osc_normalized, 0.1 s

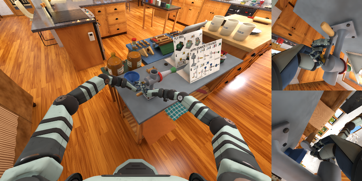R 622 -68 101, 82 50 -27, -51 86 3, 4, tips 12 31 105, 19 47 105, 5 48 105, -8 37 47. L 611 -45 172, 51 -86 0, 75 45 49, 5, tips 12 -29 104, 20 -48 105, 7 -46 105, -8 -34 52. Base. Head 0 50. Camera 132 -1 676, 64 0 -77, 0 -100 0

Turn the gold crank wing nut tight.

[0.000, 0.000, 0.000, 0.000, 0.000, 0.000, 1.00, 0.000, 0.000, 0.000, 0.000, 0.000, 0.000, 0.000, 0.000, 0.000, 0.000, 0.000, 0.000, 0.003, -0.002, -0.001, 0.000, 0.000, 0.000, 1.00, 0.003, -0.012, -0.013, -0.002, 0.007, -0.003, -0.002, 0.008, -0.007, 0.000, 0.000, 0.000, 0.000, 0.000, 0.000, 0.000, 0.000]
